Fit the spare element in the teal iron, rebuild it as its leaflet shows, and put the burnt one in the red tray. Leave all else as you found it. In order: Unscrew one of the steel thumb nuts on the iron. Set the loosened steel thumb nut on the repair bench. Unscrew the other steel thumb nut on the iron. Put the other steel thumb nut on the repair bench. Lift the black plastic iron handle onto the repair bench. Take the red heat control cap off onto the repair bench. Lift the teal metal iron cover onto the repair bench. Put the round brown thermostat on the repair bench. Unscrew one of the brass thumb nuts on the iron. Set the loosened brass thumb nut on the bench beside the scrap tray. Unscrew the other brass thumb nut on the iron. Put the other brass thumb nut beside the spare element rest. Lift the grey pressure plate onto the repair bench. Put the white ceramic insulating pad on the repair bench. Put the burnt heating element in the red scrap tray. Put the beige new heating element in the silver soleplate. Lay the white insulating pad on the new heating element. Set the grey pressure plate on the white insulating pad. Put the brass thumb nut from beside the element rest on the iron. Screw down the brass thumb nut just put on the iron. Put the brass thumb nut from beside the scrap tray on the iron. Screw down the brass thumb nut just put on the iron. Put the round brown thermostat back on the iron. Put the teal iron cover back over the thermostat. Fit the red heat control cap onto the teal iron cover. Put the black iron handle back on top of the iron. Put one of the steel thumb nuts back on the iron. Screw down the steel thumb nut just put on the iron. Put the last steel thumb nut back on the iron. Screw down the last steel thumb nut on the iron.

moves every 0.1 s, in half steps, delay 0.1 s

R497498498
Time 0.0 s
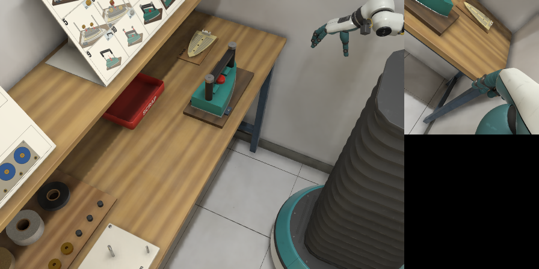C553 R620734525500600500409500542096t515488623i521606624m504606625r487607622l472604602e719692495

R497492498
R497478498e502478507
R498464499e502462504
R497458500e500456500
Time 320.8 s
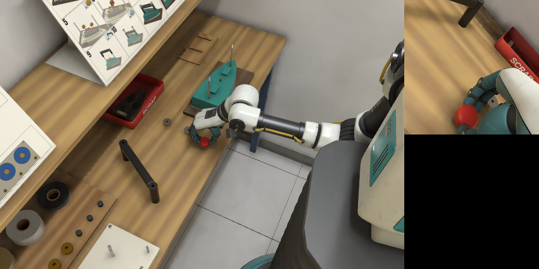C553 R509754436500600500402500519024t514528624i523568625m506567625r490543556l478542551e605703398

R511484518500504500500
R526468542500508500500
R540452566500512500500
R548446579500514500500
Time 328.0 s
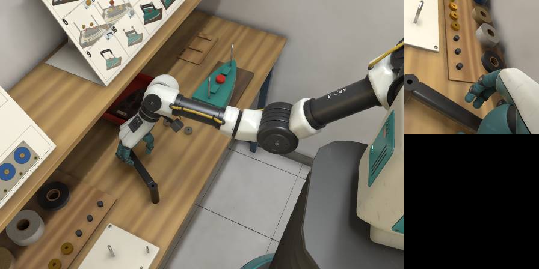C553 R460738407500600500418500443043t515518624i524576625m506576625r490540566l479539559e551683392

hold
R504496498
hold
hold
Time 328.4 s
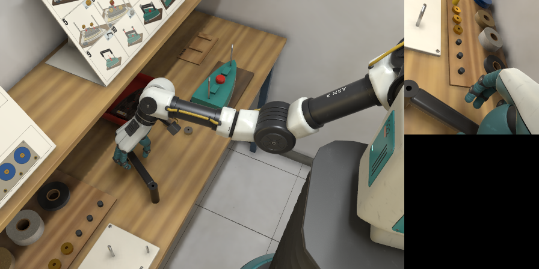C553 R460738406500600500418500443043t515518624i524576625m506575625r490540566l479539559e551683392

R501516498
R503532500
R503536500
R501528498
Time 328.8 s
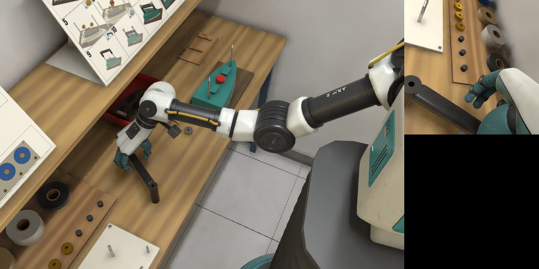C553 R460743406500600500418500443043t515518624i524576625m506575625r490540566l479539559e550682392

R501516498
hold
hold
R502496497
hold
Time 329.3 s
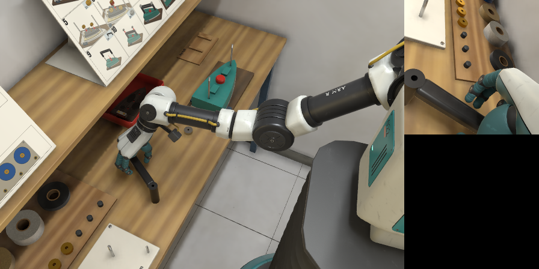C553 R460746407500600500418500443043t515518624i524576625m506575625r490540566l479539559e550682393

hold
Rt500512500i500489500m501488500
hold
Rt500511500i500489500m500487499
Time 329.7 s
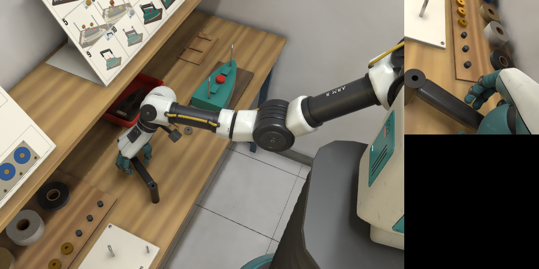C553 R460746406500600500418500443027t515526624i524568625m507567626r490540566l479539559e550682393

Rt500510500i500489500
Rt501502499i500500499m500498499
Rt501511496i499498498m500495497r500500498l500500498
Rt502519493i498495497m500492496r500500497
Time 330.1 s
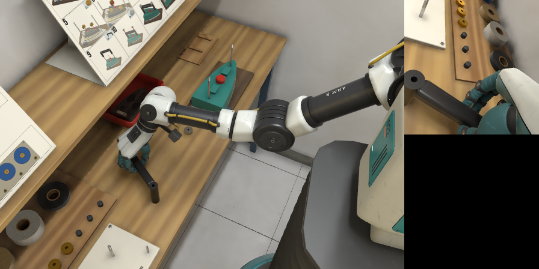C553 R460746406500600500418500443021t515528624i524565625m507564625r490540566l479539559e550682393

Rt502519493i499492498m499490496l501500497
R501490498t502519494i499491498m499489496r500500497
R501482498t501518494r500500497l501501497
R500472497i499490497
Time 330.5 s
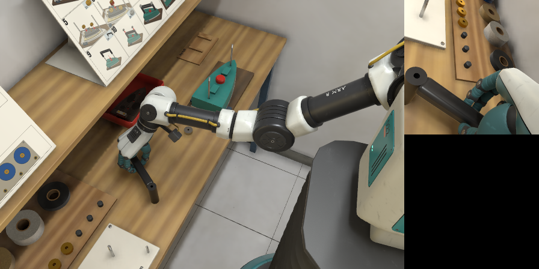C553 R460745407500600500418500443019t515530624i523564625m506564625r490540562l479539556e550682392

R500464497r500500497l500500498
R501466496l500500498
R502478497r500501497l500500498
hold
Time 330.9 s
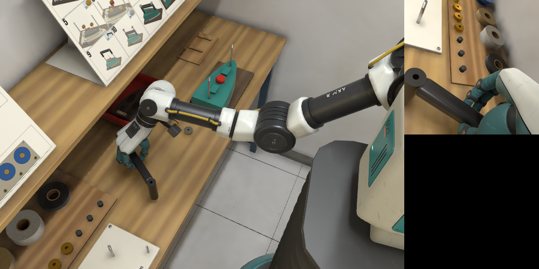C553 R460740406500600500418500443019t515530624i524564625m506564625r491540559l479540553e551683392

Rr499501498l500501498
hold
R503494502500502500500
R516486515499508502500r500501499l500501499
R533476530498516503500
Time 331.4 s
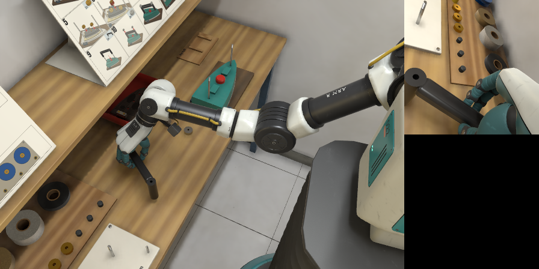C553 R461739407500600499417500444019t515530624i524564625m506564625r490541557l478541551e552684392

R549468545498522503500
R556462552497526500500
R558460556500528500500
R556460558500528500500
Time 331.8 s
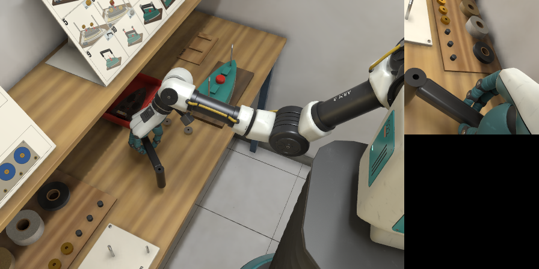C553 R471732418498600498409498460019t515530624i524564625m506564625r490542556l478542551e564692396

R558460556500528500500
R558460559500528500500
R558460556501528498500
R556460555501528498500
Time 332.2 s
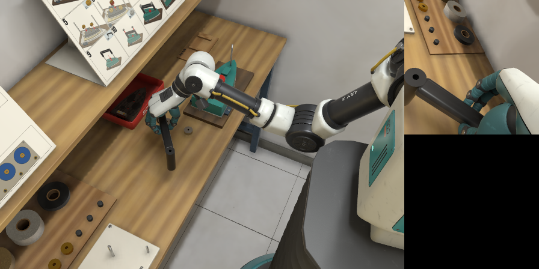C553 R481726428498600499403497476019t515530624i524564625m506564625r490542556l478542551e573695401

R548464546501524498500
R538474536501518498500
R520484520
R508490506
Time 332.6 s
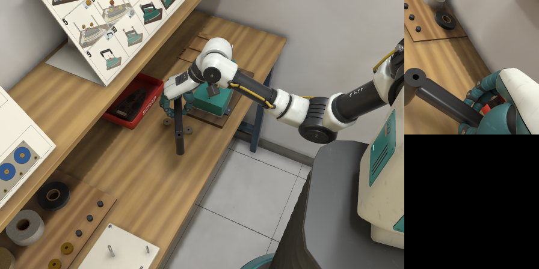C553 R490721438498600500400498491019t515530624i524564625m506564625r490542556l478542551e583696410

R501494498
hold
hold
hold
hold
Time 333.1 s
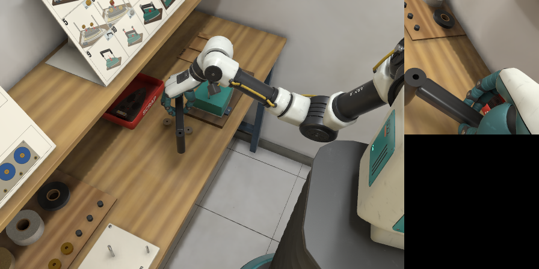C553 R490720438499600500400499491019t515530624i524564625m506564625r490542556l478542551e583696410

hold
R504496498
hold
R502496497500502500500t500518494r500501499
hold
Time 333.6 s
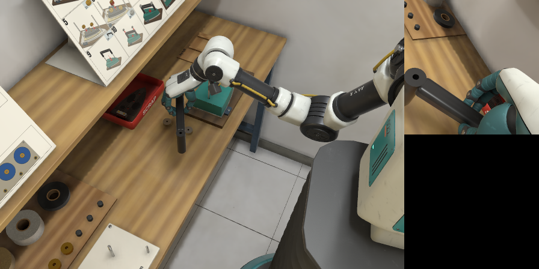C553 R491720438499600500400499491019t515530624i524564625m506564625r490542556l478542551e584696410

hold
B501497500
B503486501
B505473501
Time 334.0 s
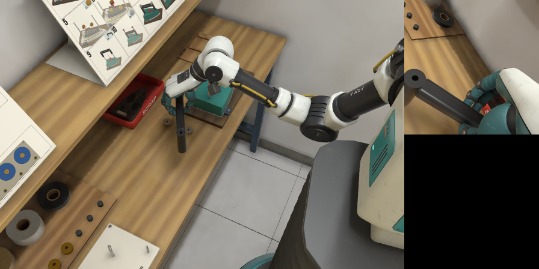C553 R490720439499600500400499491019t514530624i524564625m506564625r490543556l478542551e584696412

B507462501
B509456502
B509456502
B507463501
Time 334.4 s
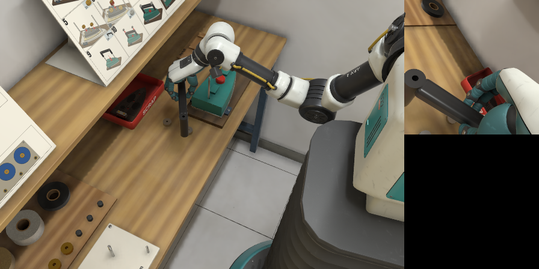C553 R492721458499600499400499491019t514530624i524564625m506564625r490543556l478542551e585696430

R498492489 B505475501
hold
hold
hold
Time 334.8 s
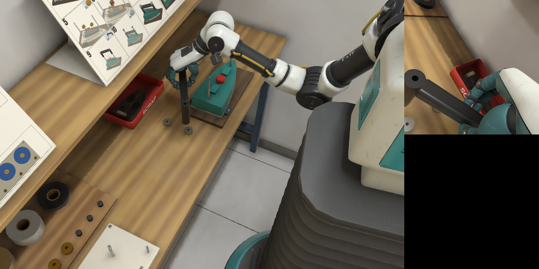C553 R492720464499600500400499491019t514530624i524564625m506564625r490543556l478542551e585697435

hold
hold
hold
hold
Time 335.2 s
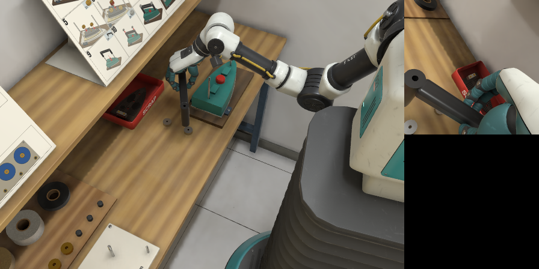C553 R492720463499600500400499491019t514530624i524564625m506564625r490543556l478542551e585696436

hold
hold
hold
hold
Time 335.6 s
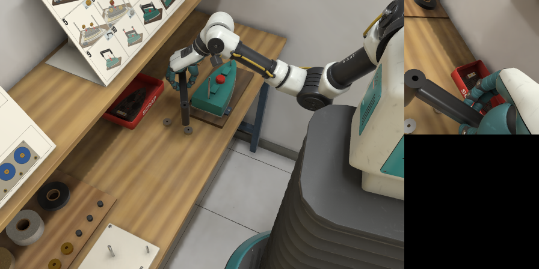C553 R492720463499600500400499491019t514530624i524564625m506564625r490543556l478542551e585696436

R518484516499508502500
R536470535499516502500
R554458551499524502500
R560452556500526500500
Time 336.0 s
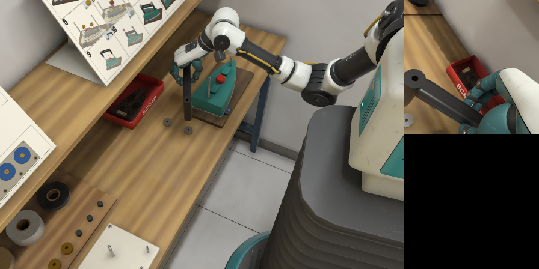C553 R498716469498600499400498500019t514530624i524564625m506564625r490543556l478542551e592695443

R564450561500528500500
R562450560500528500500
R564450561500530500500
R564452561500530500500
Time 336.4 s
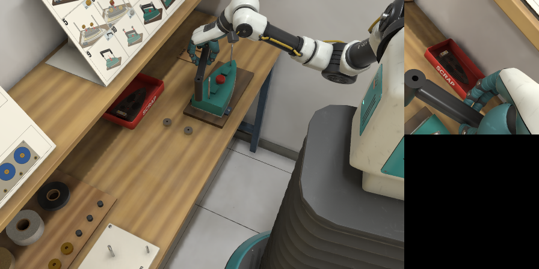C553 R510707482498600500402498520019t514530624i524564625m506564625r490543556l478542551e608686460

R561458562500528500500
R555468557498528499500
R538482542498524499500
R520498523500516500500
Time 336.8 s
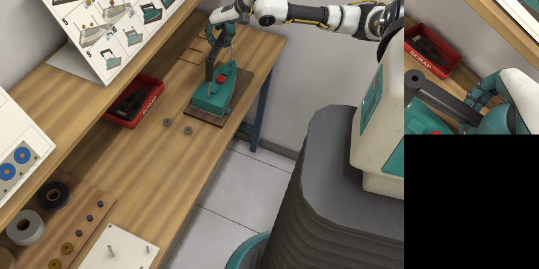C553 R521701493498600499407498538019t514530624i524564625m506564625r490543556l478542551e625664477

Rt502518495
R500502500501504498500
hold
hold
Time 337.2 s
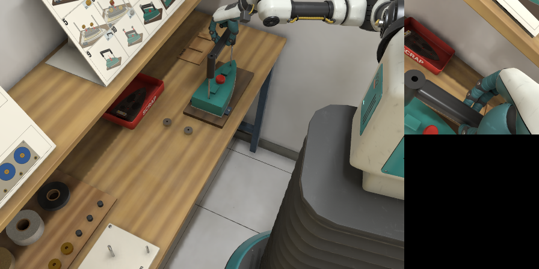C553 R522702494498600500409498541019t514530624i524564625m506564625r490543556l478542551e626664477

hold
hold
hold
R497496498
hold
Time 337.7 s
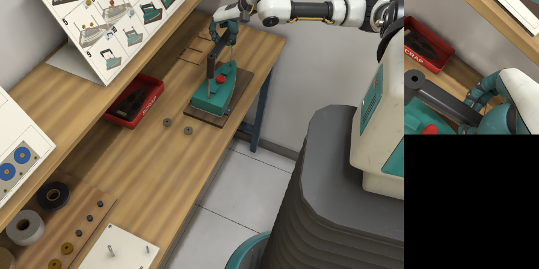C553 R522702495498600500409498541019t514530624i524564625m506564625r490543556l478542551e626664477

R497496498
hold
hold
R500498497500502500500
R498498496
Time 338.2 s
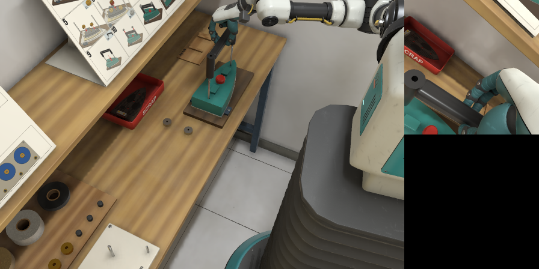C553 R522702495498600500409498542019t514530624i524564625m506564625r490543556l478542551e625665476

R498498496500504497500
R498496496
hold
hold
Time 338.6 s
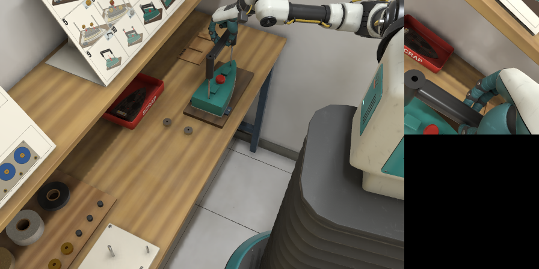C553 R522702494499600500410500543019t514530624i524564625m506564625r490543556l478542551e624667475

hold
R498500499
R497504498500502497500
R498508496
R498508496
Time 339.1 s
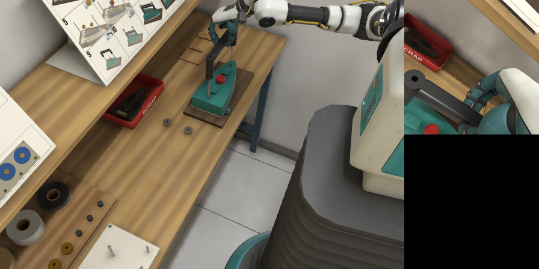C553 R522703494500600499410500544019t514530624i524564625m506564625r490543556l478542551e623669474

R500508497
R500508497
R500504497
hold
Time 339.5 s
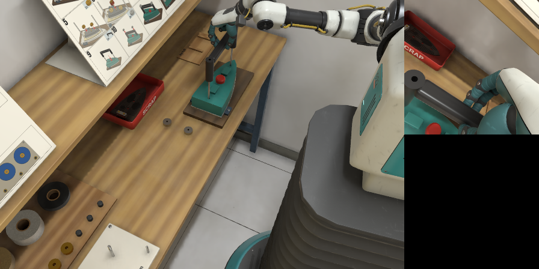C553 R522706494500600499410501544019t514530624i524564625m506564625r490543556l478542551e622672472

hold
R498518499
R498542499
R500558497
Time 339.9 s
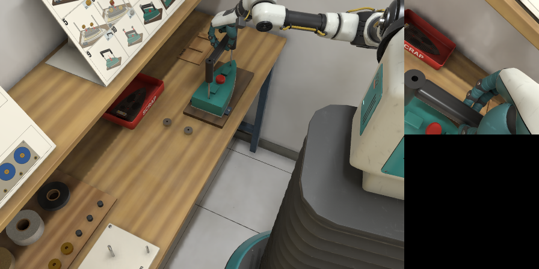C553 R522708494500600499410501544019t514530624i524564625m506564625r490543556l478542551e622673471

R500558497
R500558497
R500558497
R500548497
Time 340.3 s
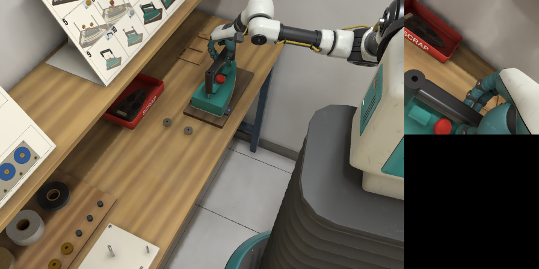C553 R522722494500600499410501544019t514530624i524564625m506564625r490543556l478542551e620684461

R500538497
R500518497
hold
hold
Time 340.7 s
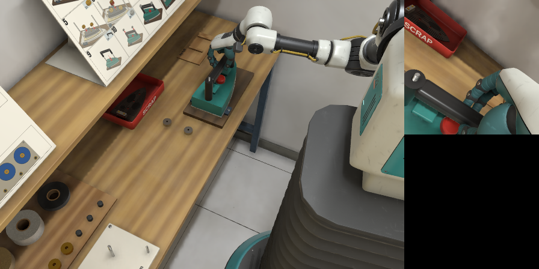C553 R522728494500600499410501544019t514530624i524564625m506564625r490543556l478542551e619686458

hold
R500498497t502514496i498493498m500493498
Rt501505499i499498499m500497499
Rt500499500i500501500m500501500
Rt500497500i501503500m500503500
Rt500495500i501505500m500505500
Rt500489500i500512501m500512500r500498504l500499504
Rt501491500i500508501m500509500r500499503l500499503
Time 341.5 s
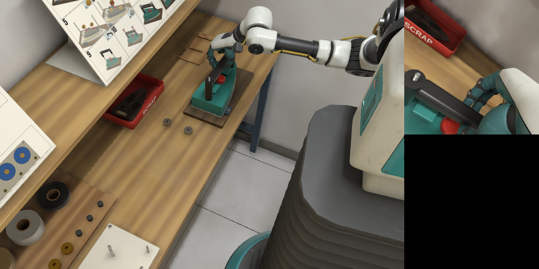C553 R522728494500600499410501544028t514525624i524568625m506568626r490543556l478542551e619687458

Rt501494500r500498507l501498506
Rr500499504l500499503
hold
R498494499r500500502l500500502
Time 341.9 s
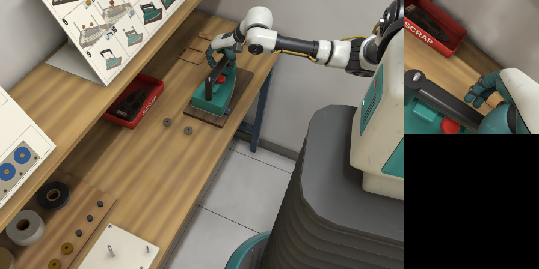C553 R522728494500600499410501544043t515518624i524575626m507576626r490540562l478540556e619687458

R498474499r500500502
R497454498t500501500r500500502
R483450492500500497500r500500502l501500502
R461460485498500496500r500500502
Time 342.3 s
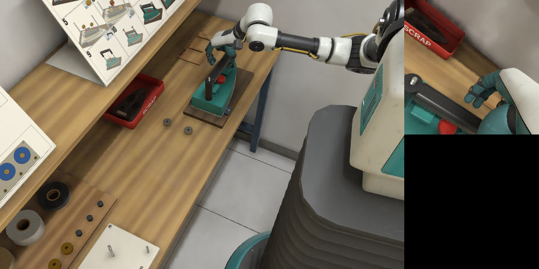C553 R521723494501600499410501544042t515518624i524575626m507576626r490540564l478539558e619685461

R429478471496498495500
R405494460496498495500
R397518447
R406538441
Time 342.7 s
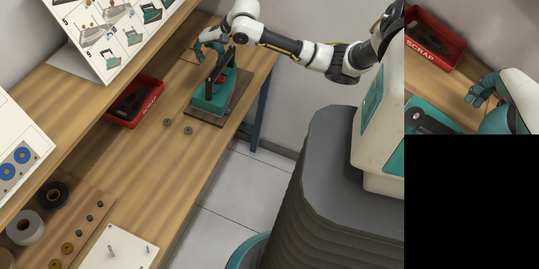C553 R507720489504600497410505544042t515518624i524575626m507576626r490540566l479539559e595693448

R426558436503500500500
R437570434503500502500
R445578433505500504500
R444578435504500505500
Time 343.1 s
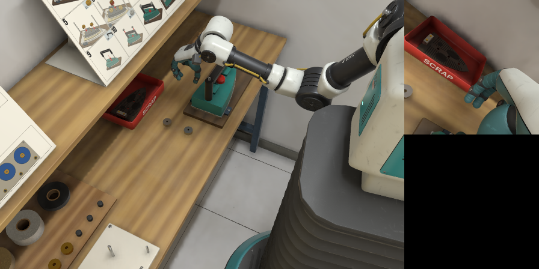C553 R492732476504600497410505543042t515518624i524575626m507576626r490540566l479539559e581697430

R444578435504500505500
R447574437
R456562446502500504500
R467546460502500504500
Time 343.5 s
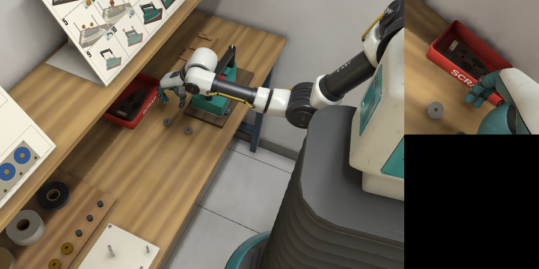C553 R480748464502600499410502543042t515518624i524575626m507576626r490540566l479539559e572696419

R483524477
R494508491
hold
hold
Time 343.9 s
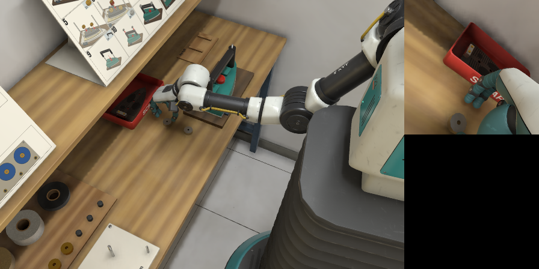C553 R477753460500600500410500543042t515518624i524575626m507576626r490540566l479539559e570695417

hold
hold
R503496500
R504496501
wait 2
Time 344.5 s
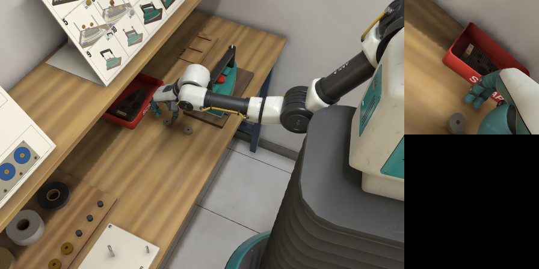C553 R477753461500600500410500543042t515518624i524575626m507576626r490540566l479539559e571695417

hold
R501514496
R502532494
R502536494
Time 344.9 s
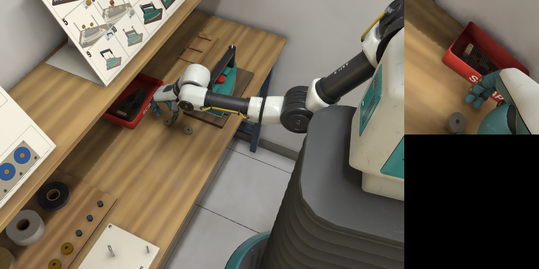C553 R477755460500600500410500543042t515518624i524575626m507576626r490540566l479539559e570695417

R501528498
R501516498
hold
hold
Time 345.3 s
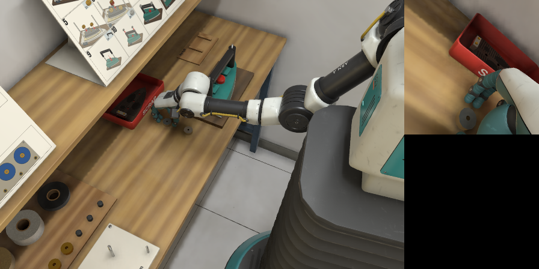C553 R477760460500600500410500543042t515518624i524575626m507576626r490540566l479539559e570695417

hold
hold
Rt500506500i500493500m500494500
Rt500502500i500498500m500499500
Rt500507499i500496499m500496499r500500499l500500499
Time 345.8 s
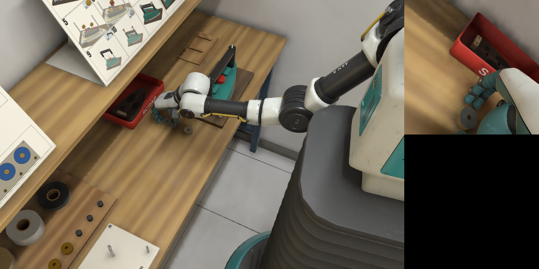C553 R477760460500600500410500543035t515522624i524571626m506572626r490540566l479539559e570695417

Rt500504500i500494500m500494500r499500500l500499500
Ri500495500m500495500
Rt500502500i500496500m500495500r500500501l500500501
Rt500504500i500497500m500495500
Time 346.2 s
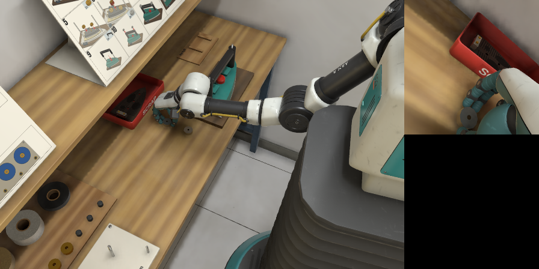C553 R477760460500600500410500543027t515525624i524566626m506568625r490540566l479539560e570695417

hold
Rt500504499i500497499m500499499r500500499l500500499
Rt501510497i499495498m500497498r500500497l500500497
Rt501516495i499492497m499494497l501500497
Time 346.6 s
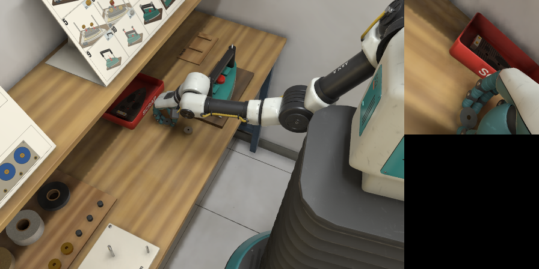C553 R477760460500600500410500543024t515527624i524565625m507565625r490540565l478539559e570695417

Rr500500497
R501494498t501515496i499490497m500493497r500500497l501501497
R501486498
R501478498r500500497
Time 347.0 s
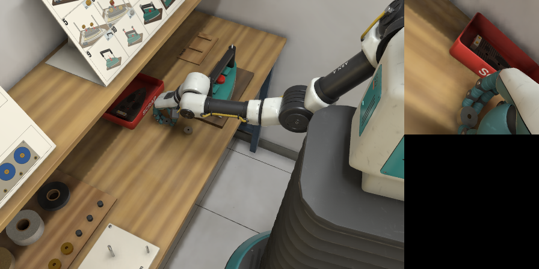C553 R477760460500600500410500543022t515528624i525565625m506564624r490540561l479540555e570695417

R501470498t502515496i498491498r500500497l500500498
R501464498
R500472497m499494498r500501497l500500498
hold
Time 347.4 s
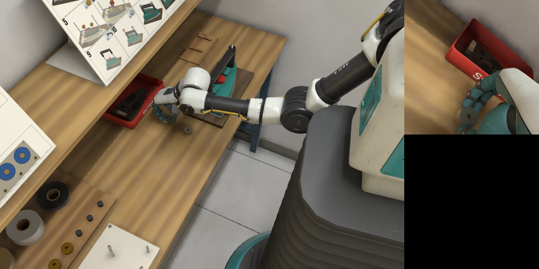C553 R477754460500600500410500543022t515528624i524565625m506564624r490540558l479540553e571696417

hold
R501496498r499501499l500501499
hold
R510484503502492501500
R524464511502478501500i498490497r500501499l500501499
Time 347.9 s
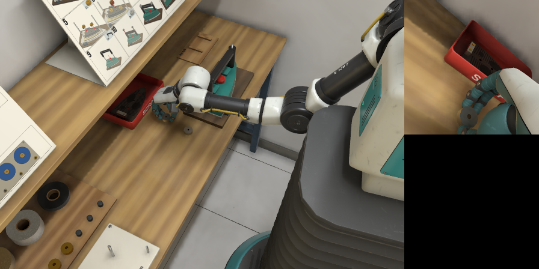C553 R477754460500600500410500543022t515528624i524565625m506564624r490542557l478541552e571696417

R543438520500460500500
R557418528498444499500
R564406531500434500500
R567400531500430500500
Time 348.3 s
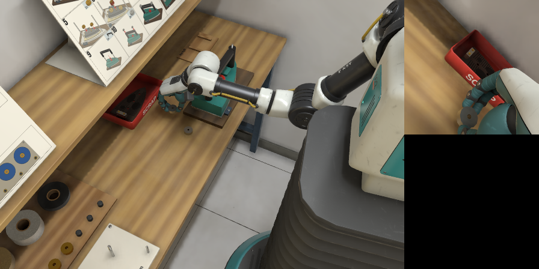C553 R484744464500600500402500521022t515528624i524565625m506564624r490542556l478542551e579698424

R568400529498430499500
R567400528498430499500
R572408527498428499500
R581424522498430499500
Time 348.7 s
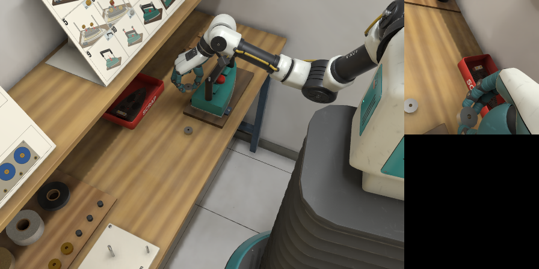C553 R497726470500600501403500474022t515528624i523565625m506564624r490542556l478542551e590694445

R578452517498438499500
R554484508498454499500
R529502502496472499500
hold
